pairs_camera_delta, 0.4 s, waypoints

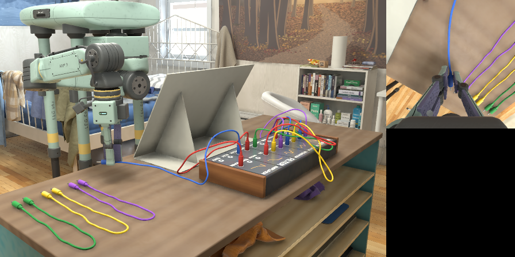R -204 72 954, 1 97 24, -8 24 -97, 11. Base. Camera 368, 0 -97 -24

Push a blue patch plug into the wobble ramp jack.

position x=+20 y=-61 z=-22 rotation rx=-1.3 ry=+32.1 rz=+6.0 grip=-2 | base forward=+0 left=+0 turn_left=+0.0
